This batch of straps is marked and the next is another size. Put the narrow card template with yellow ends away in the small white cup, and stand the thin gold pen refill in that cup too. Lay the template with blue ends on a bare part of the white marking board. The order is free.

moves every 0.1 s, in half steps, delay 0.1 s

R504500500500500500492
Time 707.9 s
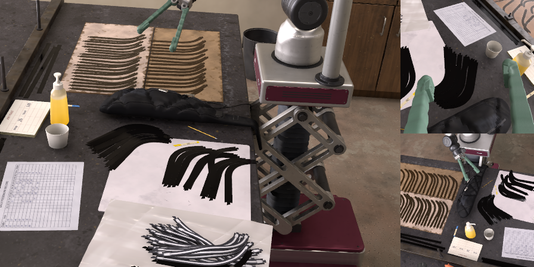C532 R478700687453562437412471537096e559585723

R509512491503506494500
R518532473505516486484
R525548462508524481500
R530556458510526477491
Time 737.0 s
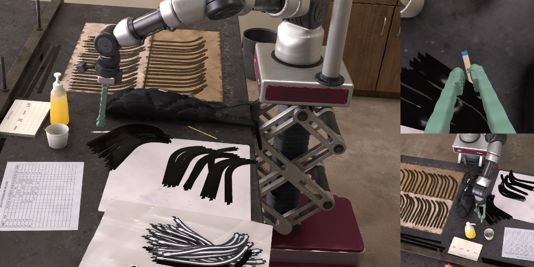C532 R440761669490600499491500600008e526652658

R502508500
R502510500
R502510502
R502510500
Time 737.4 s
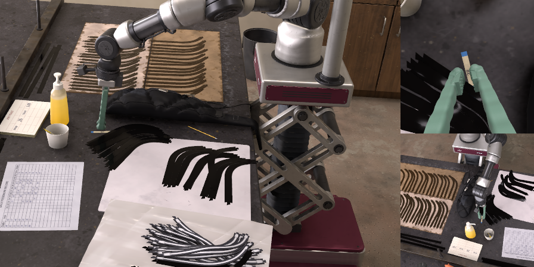C532 R440763669490599499491500600008e525653658

R502508500500502502500
R502506500
R502506500
R502506500
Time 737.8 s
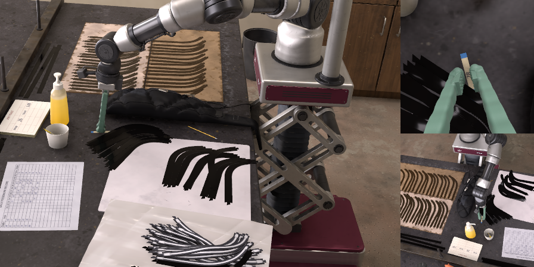C532 R440766669489599499492500600008e525655658

R504508500
R504508500
R504498502
hold
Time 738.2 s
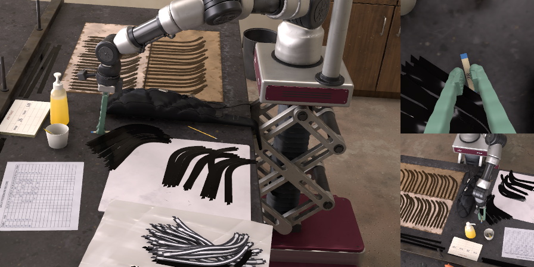C532 R440767669489599499492500600008e525655658

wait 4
R502500500
R502504500
R502510500500500500492
hold
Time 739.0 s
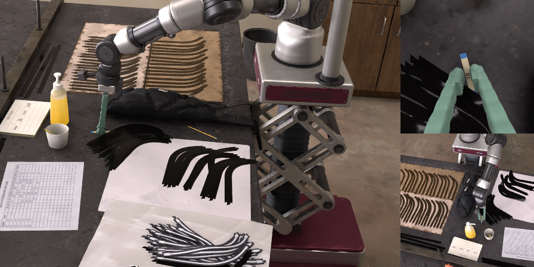C532 R440767669489599499492500600008e525655658

hold
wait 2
R502506504
R502504504500498500500
R501502510500486500500
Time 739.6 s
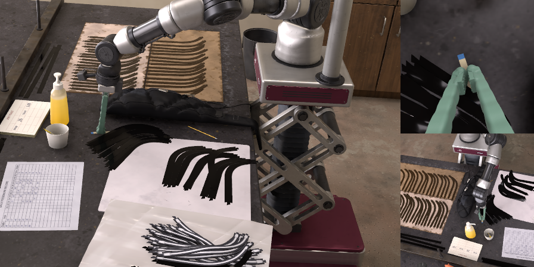C532 R440767669489599499491500600000e524655658

R498502518500474502500
R498502524502468502500
R500504526502464500500
R500504526500464500500
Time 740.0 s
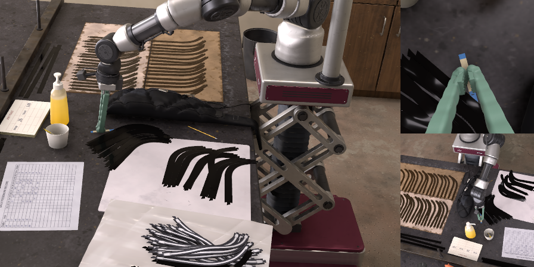C532 R439767672489599497472500596000e522652662

R500504524500468500500
R501506514502482500500
R501510508502494500500
hold
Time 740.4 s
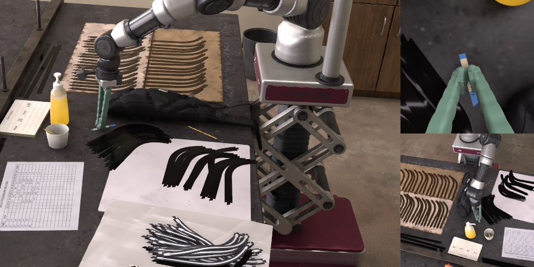C532 R439767675490599495455500589000e520651666

hold
R504506504
R504500504
R504494504
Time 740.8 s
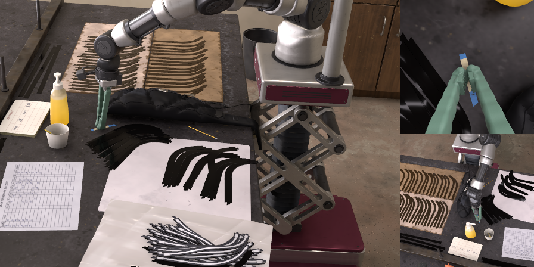C532 R439767675490599494455500589000e520650666

R502488502
R502476500
R502468500
R502462500
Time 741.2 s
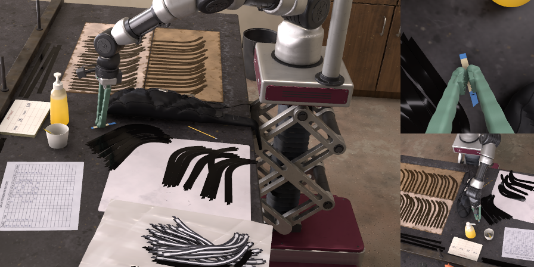C532 R439764675490599495455500589000e521648666

R502464498
R504480498
R504492500
hold
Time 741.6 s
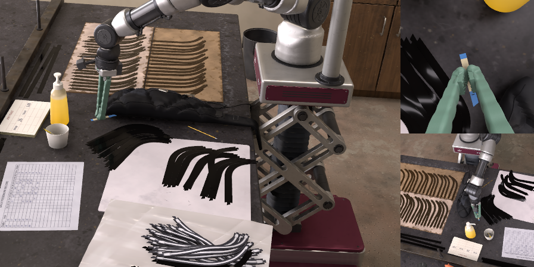C532 R439759675490599495455500589000e522645666

hold
R502498500
hold
R509496489
R523490466
R535484441e514522471
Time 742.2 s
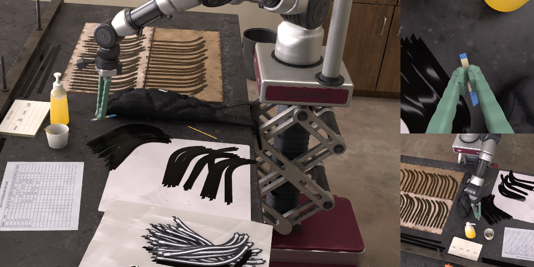C532 R440758673490599495455500589000e524644664

R543482423500498500500e523522464
R545486414500496500500
R548490408500492500500
R546490408500488500500
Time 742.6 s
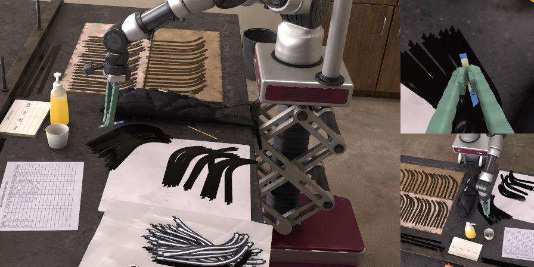C532 R449756656490599495453500588000e534642655

R544492405500486500500
R542496405500488500500
R542500405498488500500
R542504405498488500500
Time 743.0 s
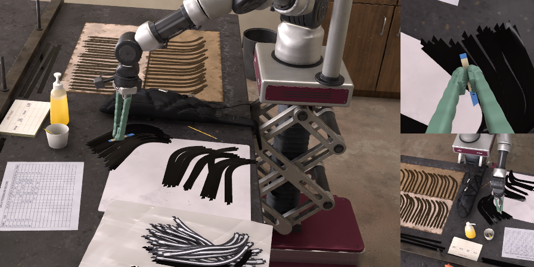C532 R458755635491599494444500583000e543644648

R542508407498488500500e506554474
R537512415500490500500e502558478
R533516422500492500500
R523514448
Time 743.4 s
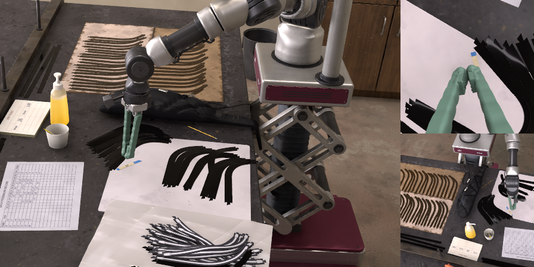C532 R465756618491599493438500579000e548649642

R512506479498498502500
hold
hold
R502498500
